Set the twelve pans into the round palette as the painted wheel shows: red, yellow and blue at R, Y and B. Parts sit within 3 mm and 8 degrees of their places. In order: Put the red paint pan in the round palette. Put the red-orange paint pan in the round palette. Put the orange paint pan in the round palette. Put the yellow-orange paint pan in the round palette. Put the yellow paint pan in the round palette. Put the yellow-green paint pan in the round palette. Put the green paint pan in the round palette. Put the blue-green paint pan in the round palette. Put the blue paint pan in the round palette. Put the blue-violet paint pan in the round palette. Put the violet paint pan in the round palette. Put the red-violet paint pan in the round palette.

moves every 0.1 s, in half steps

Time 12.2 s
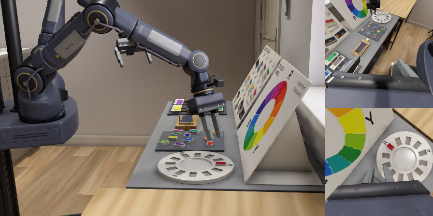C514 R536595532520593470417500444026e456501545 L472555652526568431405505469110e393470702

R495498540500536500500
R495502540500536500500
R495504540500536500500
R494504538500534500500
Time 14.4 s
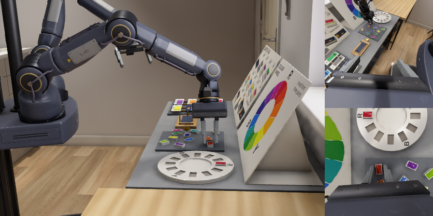C514 R534607550497593464400500507026e468513561 L472555652526568431405505469110e393470702

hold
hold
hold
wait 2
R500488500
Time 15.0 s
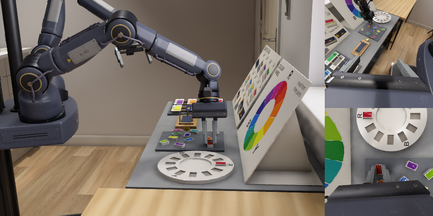C514 R534607550497593464400500507018e468513561 L472555652526568431405505469110e393470702

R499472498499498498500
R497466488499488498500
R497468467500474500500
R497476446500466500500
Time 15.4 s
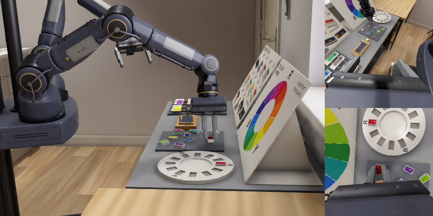C514 R534601546501593463400500497018e465508558 L472555652526568431405505469110e393470702

R496482433500464500500e476478463
R495486424500464500500e476482458
R495490424500464500500
R497492423500464500500
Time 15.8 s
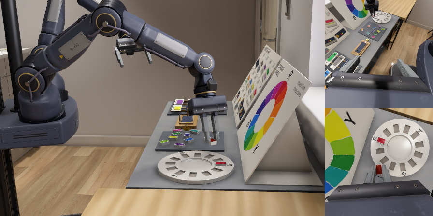C514 R534598531511593465405500470018e459504549 L472554652526568431405505469110e393470702

R496494426500464500500
R496498426499464498500
R496500426499464498500
R496506429500464500500
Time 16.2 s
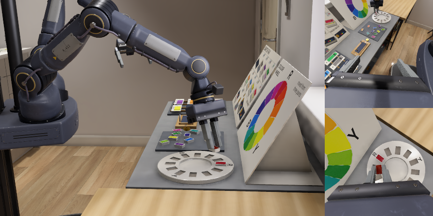C514 R534598514520593469416500445018e454504538 L472555652526568431405505469110e393470702

R497508430500464500500
R497514439500466500500
R496520454500470500500
R497520474501480497500
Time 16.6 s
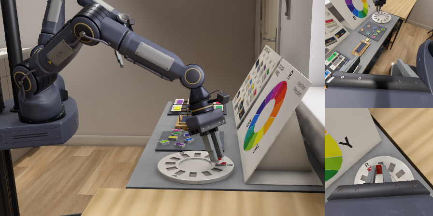C514 R534601501527593475432500426018e450508527 L472555652526568431405505469110e393470702

R497516490
R498508501500498500500
R499502503
hold
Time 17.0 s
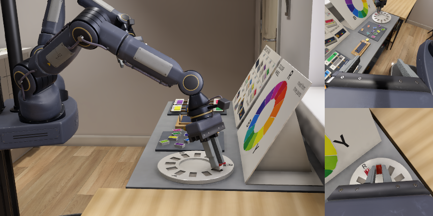C514 R534604500528593477436500424018e450510526 L472555652526568431405505469110e393470702

hold
R498500501
R498504501
R498510501
R498512501
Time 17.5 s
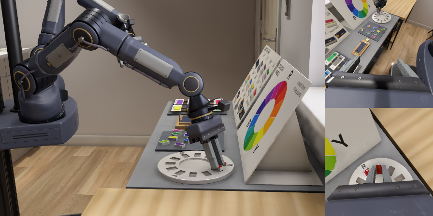C514 R534605500528593476435500424018e450511526 L472555652526568431405505469110e393470702

R498506501
hold
hold
R498498501500498500510
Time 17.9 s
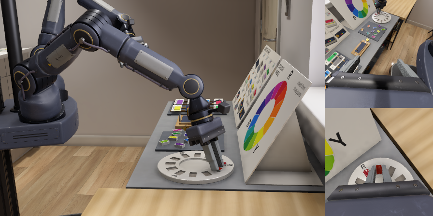C514 R534607500528593477436500424018e451512526 L472555652526568431405505469110e393470702

R498498501500498500508
hold
hold
R497488502
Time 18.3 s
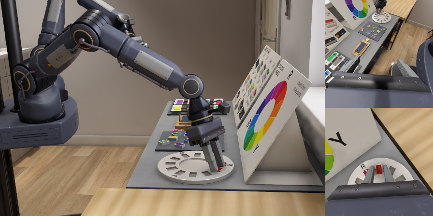C514 R534607500528593477436500423026e451512525 L472555652526568431405505469110e393470702

R498470504499498498500
R499460519500488500500
R499466547500476500500
R500472572500468500500
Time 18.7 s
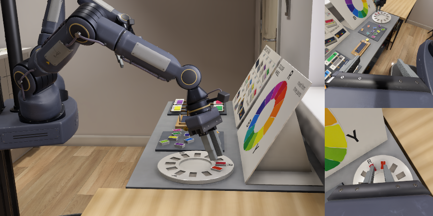C514 R534600506531593480446500416026e448507526 L472555652526568431405505469110e393470702

R502474591500464500500
R503480597500464500500
R503484600500464500500
R502488603500464500500
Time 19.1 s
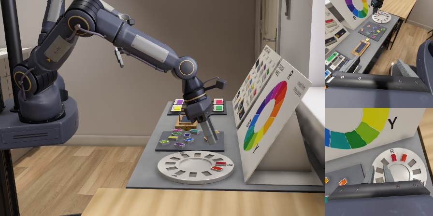C514 R534596527535593489471500404026e446502529 L472555652526568431405505469110e393470702

R503492600500466500500
R502498598500466500500e512494521
R501502601501464502500e516500520
R500506595501464502500
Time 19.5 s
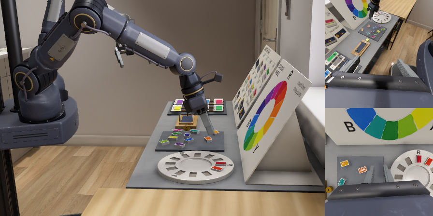C514 R535596549536593499497500400026e448500533 L472555652526568431405505469110e393470702

R501510585500464500500
R500516572502466499500
R500522548502472499500
R500520528500482500500
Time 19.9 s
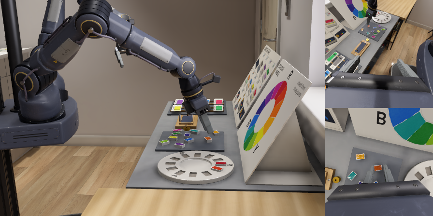C514 R535600562536593507520500402026e451504534 L472555652526568431405505469110e393470702

R500508512500490500500
hold
hold
hold
R497502499500502500516
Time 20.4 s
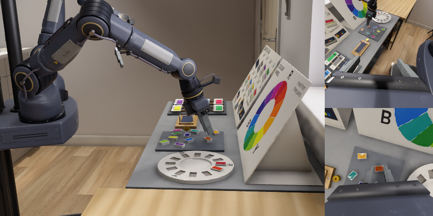C514 R535601563535593508522500403026e452505534 L472555652526568431405505469110e393470702

R497508499500500500500
R496510500
R497508499
R498508501
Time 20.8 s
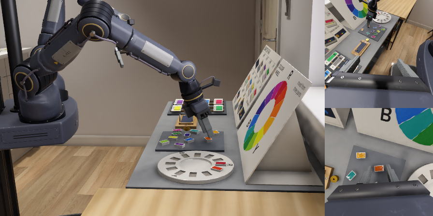C514 R535603563535593508523500403042e453506533 L472555652526568431405505469110e393470702

R498510501
R498512501
R498514501
hold
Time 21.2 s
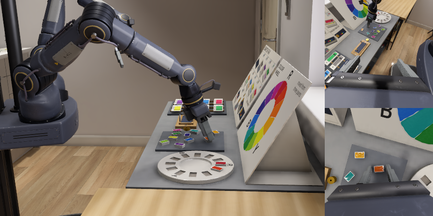C514 R535606563535593508523500403042e454507533 L472555652526568431405505469110e393470702

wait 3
R498498501500500500460
R498498501500500500460
R498498501500500500460
hold
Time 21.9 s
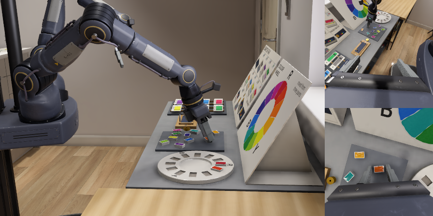C514 R535606563535593508523500403033e454507534 L472555652526568431405505469110e393470702

hold
R497498499499500498470
R497496499
R499482498500500500500
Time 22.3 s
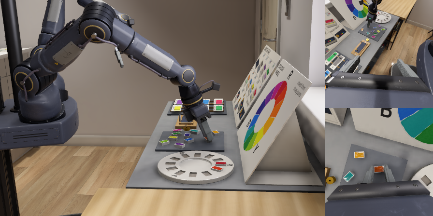C514 R535606563536593508523500403029e454507534 L472555652526568431405505469110e393470702

R499468494
R494466469500498500500
R489472442500496500500
R486480416500496500500
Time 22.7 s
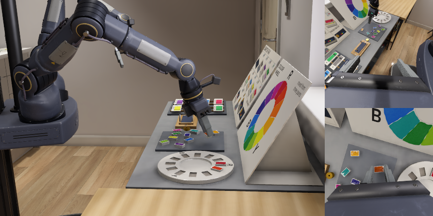C514 R534600554535593509524500403029e449505530 L472555652526568431405505469110e393470702

R483484403500496500500
R482488397500494500500
R484490401500494500500
R484494401500496500500
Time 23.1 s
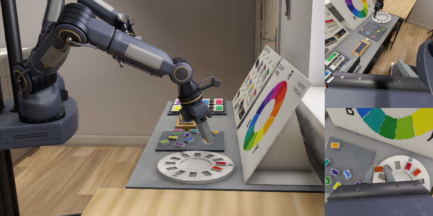C514 R531597532535593510528500404029e441507519 L472555652526568431405505469110e393470702

R484496401500496500500
R484500401500496500500
R485504398500496500500
R486508404499496498500
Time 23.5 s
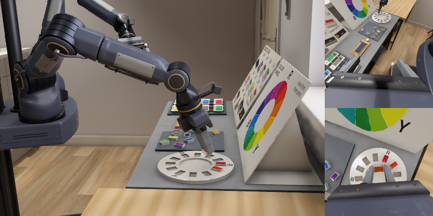C514 R528598510534593512531500405029e435514511 L472555652526568431405505469110e393470702

R484512408499496498500
R485518426500496500500
R490520450500496500500
R496518477
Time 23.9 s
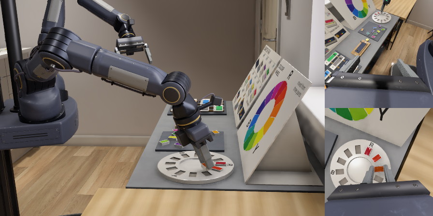C514 R526602495534593513534500406029e433522506 L472555652526568431405505469110e393470702

R498514492
hold
hold
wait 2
R497500502
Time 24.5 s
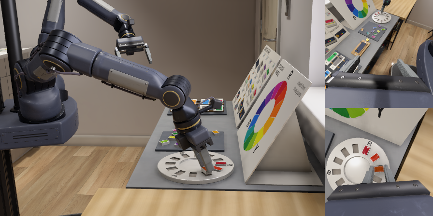C514 R526604495534593512534500406029e434523506 L472555652526568431405505469110e393470702

R498504504500498500500e505498504
R498510501
R498510501
R498508501
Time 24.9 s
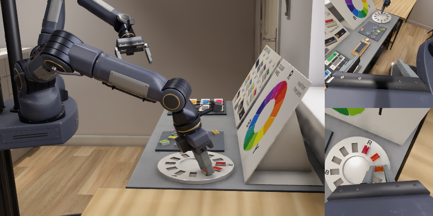C514 R526606495534593513535500406029e434524506 L472555652526568431405505469110e393470702

hold
R498500501
hold
R498500501500500500510
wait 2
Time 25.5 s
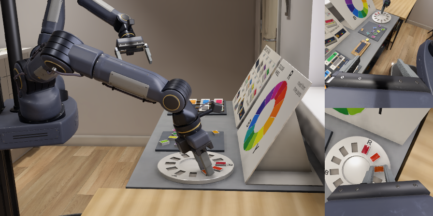C514 R526606495534593513535500406029e435524506 L472555652526568431405505469110e393470702

hold
hold
hold
R498494501
R498480504
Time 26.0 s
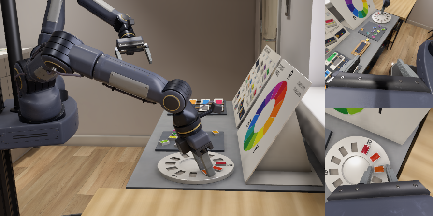C514 R526607495534593513535500406039e435524506 L472555652526568431405505469110e393470702

R499466510500502500500
R505464532500504500500
R512470560500504500500
R518478582500504500500
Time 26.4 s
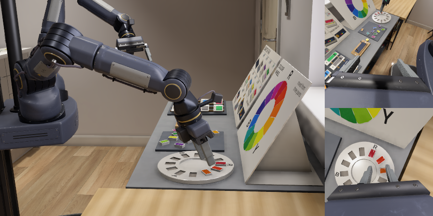C514 R527600502534593512533500406039e435518508 L472555652526568431405505469110e393470702

R519480593500506500500
R519482597499506498500
R519484600499504498500
R519486600500504500500
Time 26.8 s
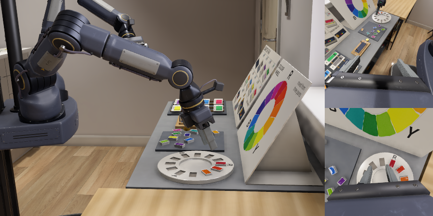C514 R531597522535593510529500404039e439511515 L472555652526568431405505469110e393470702

R521488601500506500500
R520492599500506500500
R520494602500506500500
R519498597500506500500
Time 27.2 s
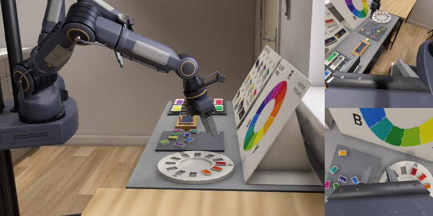C514 R536596544535593509524500403039e446507524 L472555652526568431405505469110e393470702

R519500597500504500500
R520504599500504500500
R519504597500506500500e541498559
R517508589500506500500e539500559
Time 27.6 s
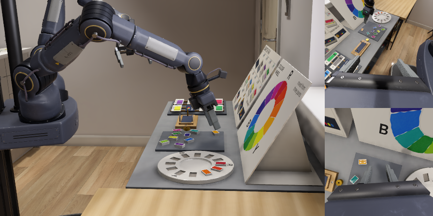C514 R541597565535593507521500402039e455506536 L472555652526568431405505469110e393470702

R517510581500504500500
R511516558500504500500
R505520536
R502512515499502498500
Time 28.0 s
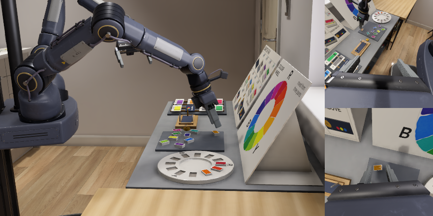C514 R543600578535593506518500402039e460508544 L472555652526568431405505469110e393470702

hold
R498498501
hold
hold
hold
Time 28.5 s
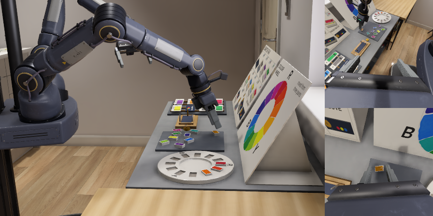C514 R544601579536593506517500402039e461508545 L472555652526568431405505469110e393470702

R497512499
R497524499
R497526499
R498518501
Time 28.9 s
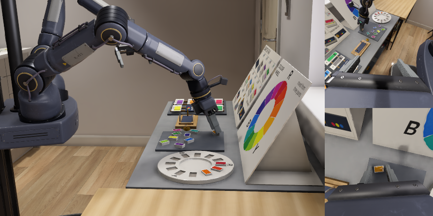C514 R543606579536593506517500401039e462510546 L472555652526568431405505469110e393470702

R498508501
hold
hold
R498498501502500499461
hold
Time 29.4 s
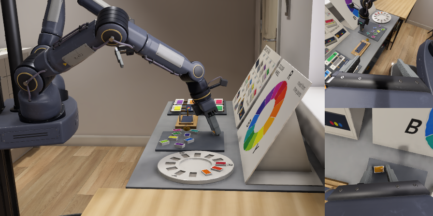C514 R543606579536593506517500401039e462511545 L472555652526568431405505469110e393470702

R497498499500500500500
hold
hold
hold
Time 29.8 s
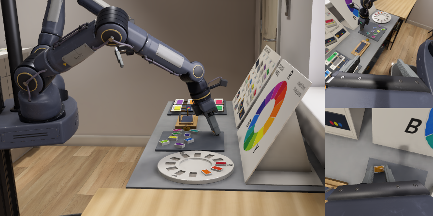C514 R543606579536593506517500401029e462511545 L472555652526568431405505469110e393470702

R500488500
R499472498
R492464482500504500500
R483468454500508500500
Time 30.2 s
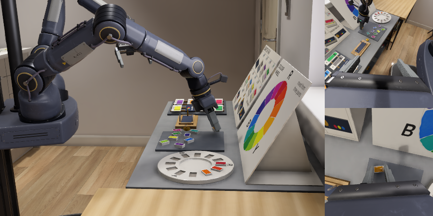C514 R543602578536593506516500401029e460508544 L472555652526568431405505469110e393470702

R476480431500510500500
R469490414500510500500
R466492406500510500500
R467490403500510500500
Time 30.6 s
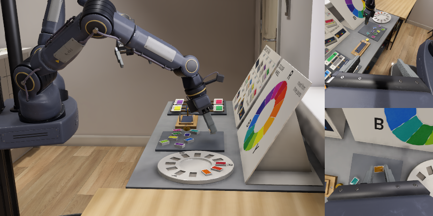C514 R537599560536593503509500400029e453504536 L472555652526568431405505469110e393470702

R467488403500512500500
R466490406500510500500
R468494405498510501500
R467496403500510500500
